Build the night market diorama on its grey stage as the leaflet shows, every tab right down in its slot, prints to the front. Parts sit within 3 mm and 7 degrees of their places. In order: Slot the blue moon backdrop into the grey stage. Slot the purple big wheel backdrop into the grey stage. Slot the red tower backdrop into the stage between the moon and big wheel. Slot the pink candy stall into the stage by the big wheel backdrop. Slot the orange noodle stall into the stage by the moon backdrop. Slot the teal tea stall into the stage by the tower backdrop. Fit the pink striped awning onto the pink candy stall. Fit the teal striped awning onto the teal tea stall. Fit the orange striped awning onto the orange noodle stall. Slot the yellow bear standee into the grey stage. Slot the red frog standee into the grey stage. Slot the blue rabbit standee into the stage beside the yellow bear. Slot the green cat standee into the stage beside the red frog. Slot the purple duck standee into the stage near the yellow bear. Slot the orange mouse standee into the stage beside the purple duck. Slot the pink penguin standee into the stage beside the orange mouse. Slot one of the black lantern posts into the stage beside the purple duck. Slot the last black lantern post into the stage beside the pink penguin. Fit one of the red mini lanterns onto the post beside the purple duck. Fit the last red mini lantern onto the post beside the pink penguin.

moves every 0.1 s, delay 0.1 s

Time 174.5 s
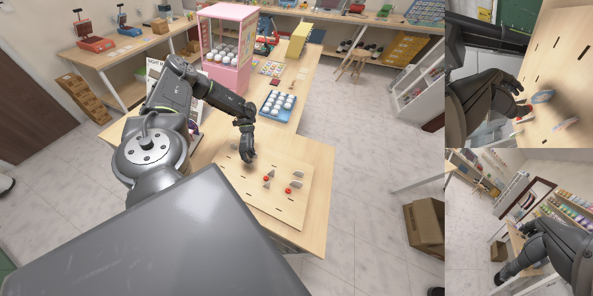C554 R637541217532592521577461550081t513490603i518589604m503590605r489590602l476588586e575531130 L531641340548584474548500588025t512480605i520442606m505442606r492466555l482468550e467558355 E557554

L499516500t500495500i500506500m500506500
L499516499t500495500i500506500m500506500
L499513500t500495500i500506500m500506500
L499509499t500495500i500506500m500506500
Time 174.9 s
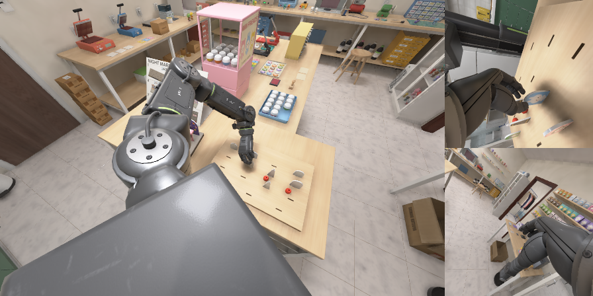C554 R637541217532592521577461550081t513490603i518589604m503590605r489590602l476588586e575531130 L530645340548584474547500588013t513474605i520448606m505449606r492466555l482468550e469560355 E557554

Lt500495500i500506500m500506500
Lt500494500i500506500m500506500
Lt500494499i500505499m500504499
L499498500i499502499
